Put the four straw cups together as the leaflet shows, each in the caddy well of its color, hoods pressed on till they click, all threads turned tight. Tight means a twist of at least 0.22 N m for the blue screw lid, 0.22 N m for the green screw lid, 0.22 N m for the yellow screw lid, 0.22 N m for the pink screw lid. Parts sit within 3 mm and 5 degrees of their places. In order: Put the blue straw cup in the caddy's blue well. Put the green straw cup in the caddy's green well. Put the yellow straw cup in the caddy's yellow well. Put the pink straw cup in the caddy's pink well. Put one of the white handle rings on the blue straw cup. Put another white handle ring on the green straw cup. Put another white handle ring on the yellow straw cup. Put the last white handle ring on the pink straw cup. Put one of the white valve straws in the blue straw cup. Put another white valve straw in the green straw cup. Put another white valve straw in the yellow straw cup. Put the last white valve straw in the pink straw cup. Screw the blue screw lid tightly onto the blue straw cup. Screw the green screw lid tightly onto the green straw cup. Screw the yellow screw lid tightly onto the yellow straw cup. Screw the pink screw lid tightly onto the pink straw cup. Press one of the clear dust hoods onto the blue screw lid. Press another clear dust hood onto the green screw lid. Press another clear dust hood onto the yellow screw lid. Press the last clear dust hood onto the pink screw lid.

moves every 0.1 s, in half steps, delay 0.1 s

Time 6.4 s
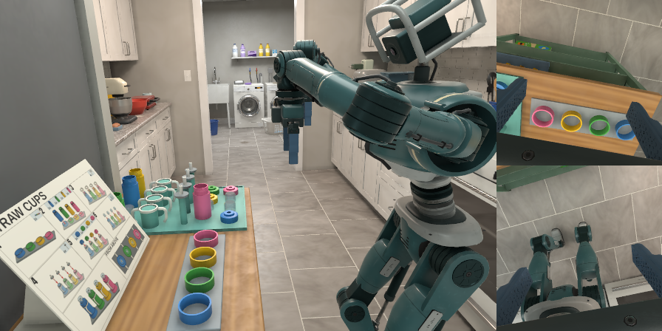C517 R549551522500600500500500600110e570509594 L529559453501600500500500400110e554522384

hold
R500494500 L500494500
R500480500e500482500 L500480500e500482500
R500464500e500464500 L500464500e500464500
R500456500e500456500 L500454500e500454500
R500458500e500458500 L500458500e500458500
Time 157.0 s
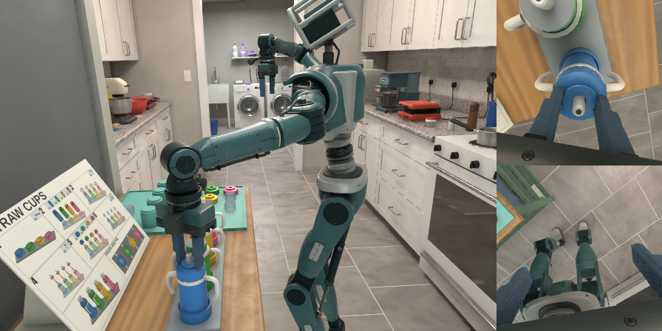C517 R525540627499600500539500592110e573498685 L470598398499600500589500454034e535535437

L499500501499474501500
L500500500501472501500
L500500500501472501500
L499500501500476500500
L500500500500486500500
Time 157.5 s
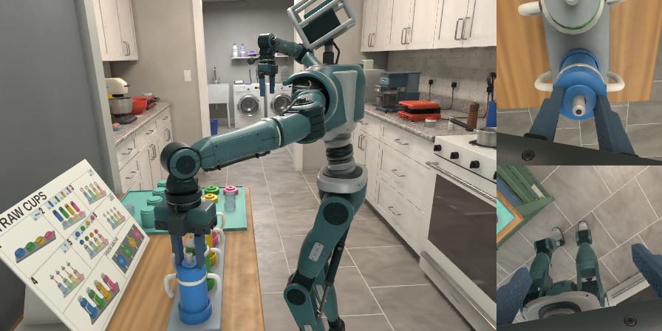C517 R525539627499600500539500592110e573498685 L470598398499600500597500476034e535535437

hold
hold
hold
L500500500500498500520
hold
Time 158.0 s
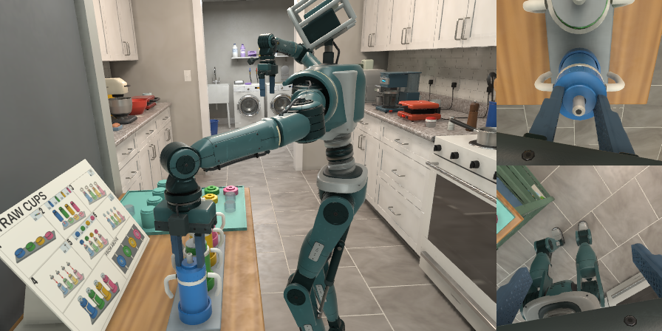C517 R525539627499600500539500592110e573498685 L470598398500600500598500480034e535534437

hold
hold
hold
hold
L502472504e507504498
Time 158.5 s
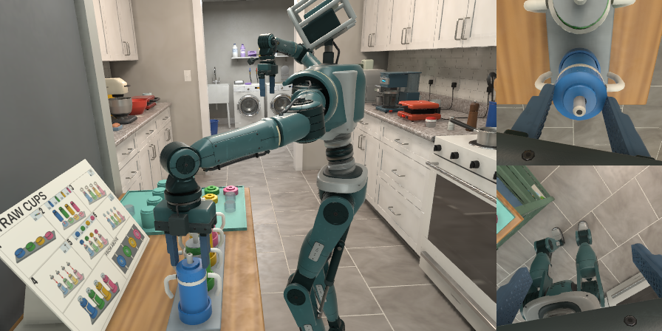C517 R525539627499600500539500592110e573498685 L470598398500600500598500481054e535534437

L504442514500496500500
L513434542499484501500
L525444574499472501500
L530464595500464500500e568506497
L531486606500458500500
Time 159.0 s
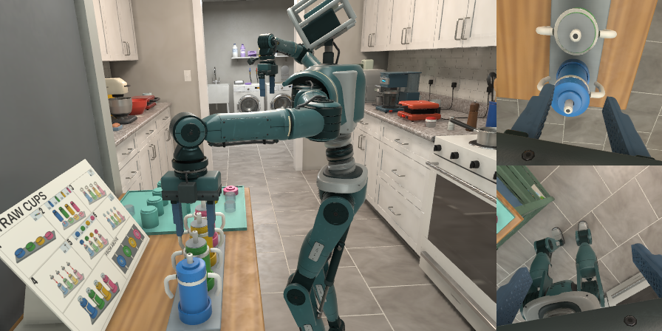C517 R525539627499600500539500592110e573498685 L474585410499600499600501495054e543534436

L529506610500456500500
L528514612503456500500e538506502
L524518614503456500500e530508503
L520522612503458500500e517504502
L515524614503458500500e504504501
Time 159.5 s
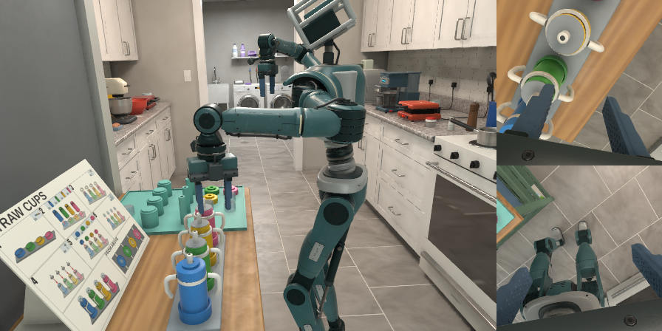C517 R525539627499600500539500592110e573498685 L481586439499600498594501534054e557536437

L514524615501456501500e494502500
L511522616501456501500e479500500
L508522616503456500500e463504499
L503524616503456500500
L500524616501456501500
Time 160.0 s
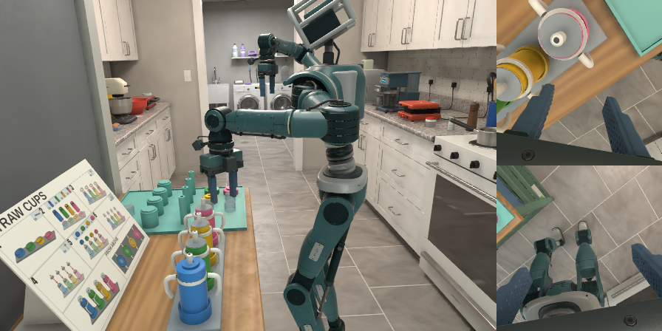C517 R525539627499600500539500592110e573498685 L485592469500600499573501568054e554536436

L499522615501456501500
L494520614501456501500
L490522615503456500500
L489522614503456500500
L484522613501456501500
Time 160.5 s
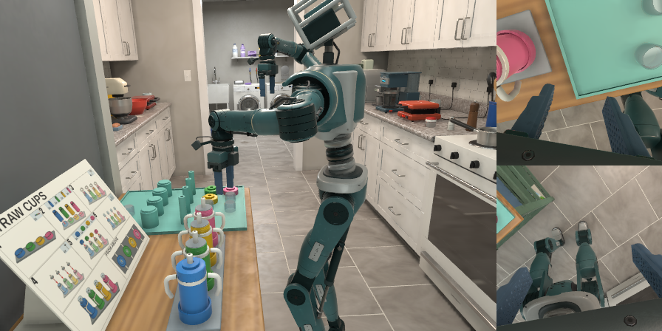C517 R525539627499600500539500592110e573498685 L484597496500600499545501589054e530534438

L481520613501456501500
L478520610503456500500
L476520610503456500500e388496582
L473520610501456501500e395494591
L470520608501458501500
